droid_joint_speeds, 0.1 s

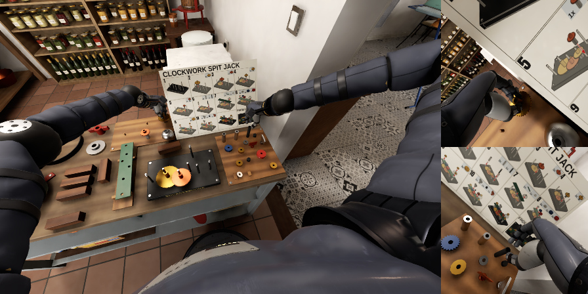R joints -59 126 30 115 43 -33 81, 534 -281 922, 3 0 -100, 99 13 3, 18, tips 15 30 124, 24 64 125, 6 64 125, -10 40 66, -22 39 59. L joints 84 14 -111 47 91 -32 16, 750 94 880, 4 -2 -100, -92 38 -4, 7, tips 15 -35 124, 24 -57 125, 7 -57 125, -10 -41 64, -21 -39 57. Torso joints 709. Base. Camera 120 -21 1410, 55 -16 -82, -28 -96 0

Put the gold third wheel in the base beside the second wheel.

[0.01, -0.02, 0.00, 0.02, -0.01, -0.02, 0.00, 0.81, 0.000, 0.000, 0.000, 0.000, 0.000, 0.000, 0.000, 0.000, 0.000, 0.000, 0.000, 0.000, 0.000, 0.000, 0.000, 0.22, 0.13, 0.02, 0.29, -0.08, -0.16, 0.17, 1.00, 0.000, 0.000, 0.000, 0.000, 0.000, 0.000, 0.000, 0.000, 0.000, 0.000, 0.001, -0.014, -0.005, 0.000, -0.011, 0.001, 0.000, 0.000, 0.00]
